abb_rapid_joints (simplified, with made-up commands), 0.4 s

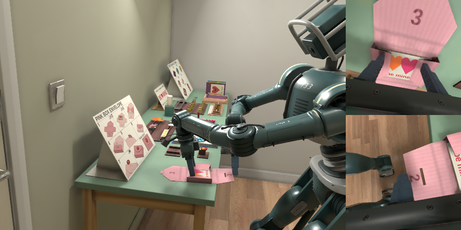R joints 53 37 -80 121 -113 64 -11, 319 -5 23, -4 50 -87, 100 1 -4, 0. L joints 70 2 -77 56 -102 98 53, 489 -2 29, -25 0 -97, 0 -100 -1, 75. Torso joints 373. Base. Camera 502 1166 597, 6 -96 -29, -100 -7 4
T_ROB_R: MoveAbsJ [53.2,37.2,-79.9,120.8,-113.2,64.4,-11.3], v10, fine, tool0;
T_ROB_R: g_MoveTo 0.0;
T_ROB_L: MoveAbsJ [69.8,2.3,-76.8,56.3,-102.0,97.8,52.7], v10, fine, tool0;
T_ROB_L: g_MoveTo 75.4;
Set_torso [373.1];
Set_base [0.0,0.0,0.0];

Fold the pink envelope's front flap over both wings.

T_ROB_R: MoveAbsJ [57.4,36.4,-76.9,119.8,-109.7,67.2,-12.0], v150, fine, tool0;
T_ROB_L: MoveAbsJ [69.3,2.1,-77.0,55.6,-102.2,97.2,52.2], v10, fine, tool0;
T_ROB_L: g_MoveTo 74.8;
Set_base [0.1,0.0,0.0];
